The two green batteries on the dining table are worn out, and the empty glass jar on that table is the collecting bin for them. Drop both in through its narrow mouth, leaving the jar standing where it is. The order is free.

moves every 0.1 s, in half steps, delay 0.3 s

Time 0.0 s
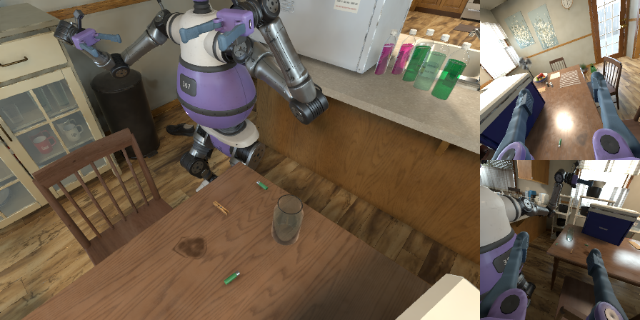C543 R381589500588507454453511412100e345643580 L479550397437507423423508564100e554616438

hold
L502510495
L505526483
L507548468503500497500
L510570457507500494500
L513584451512498492500
L516592450518498488500
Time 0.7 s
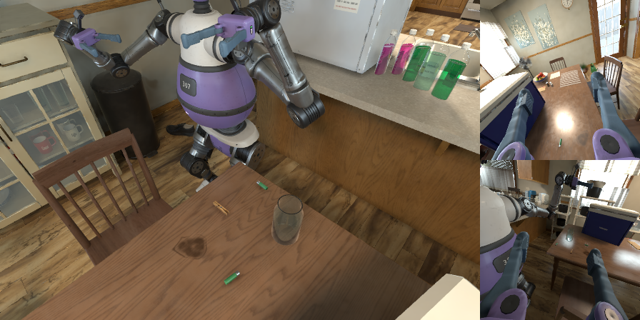C543 R381589500588507454453510412100e345643580 L480556393437508423423507564100e551623438

L515594452520498485500
L517596453521498483489
L516594454523496484500
L515596456523496484480
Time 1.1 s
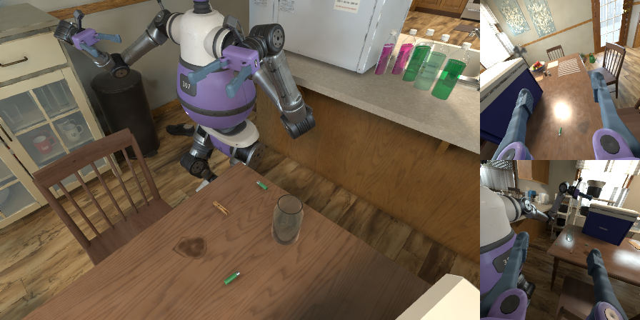C543 R381589500588507454453510412100e345643580 L483576382439522424424506564100e548635442

L515596456523498484500
L517596457523498484488
L516596459523498484500
L515596461522496486491
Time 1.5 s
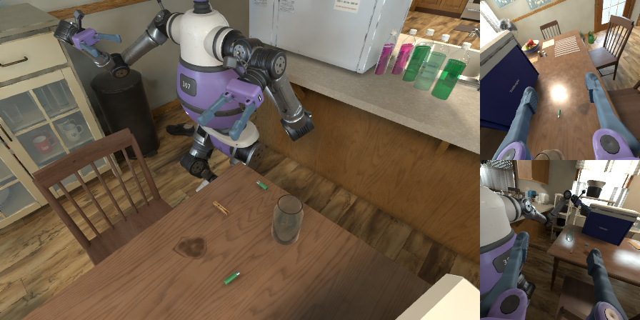C543 R381589500588507454453510412100e345643580 L487597372444542429423505564080e549639446

L515596461522496486500
L515598461522498486491
L515598461521498483500e496496494
L514598463521498483491
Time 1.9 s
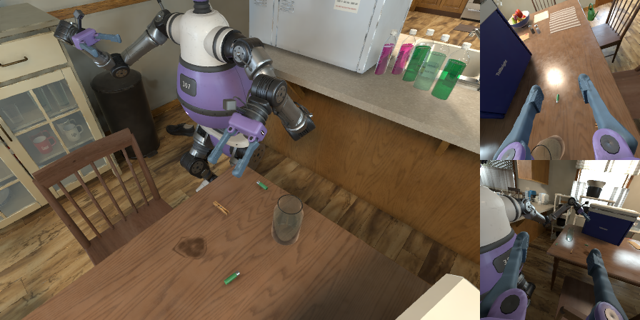C543 R381589500588507454453510412100e345643580 L491621362452562438422503563058e551640447

L512596464522498486500
L512596464522498486494
L512596464522498486500e475492478
L509598465522496486500e463498475
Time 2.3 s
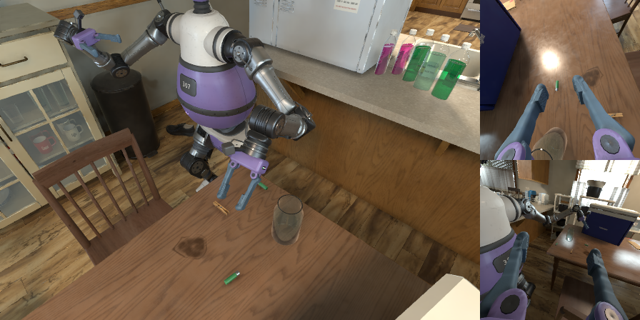C543 R381589500588507454453510412100e345643580 L493640355459575447422502563044e550638445

L506598466520498485500e455500473
L505596465516498488500e448502475
L500594465513498490500e444506478
L498590466507498494500e447508481
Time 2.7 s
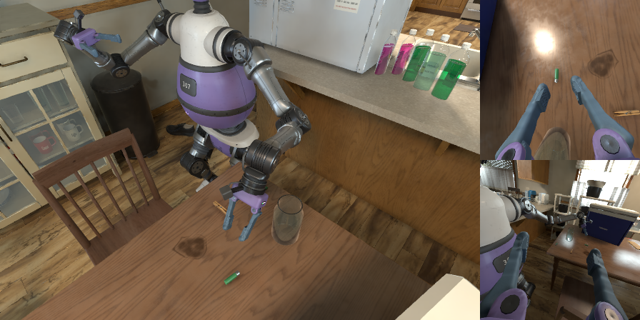C543 R381589500588507454453510412100e345643580 L496662347469587460421500561038e542637440

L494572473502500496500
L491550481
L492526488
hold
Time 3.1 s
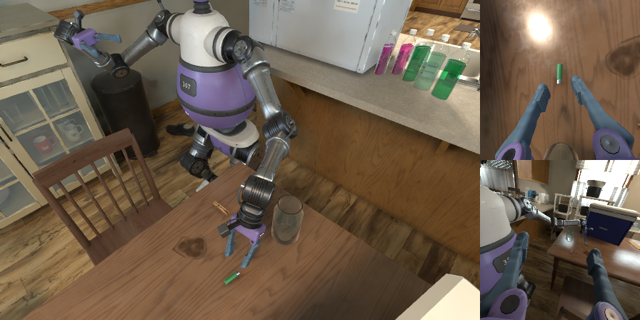C543 R381589500588507454453511412100e345643580 L496681340474591467421500561038e531638435

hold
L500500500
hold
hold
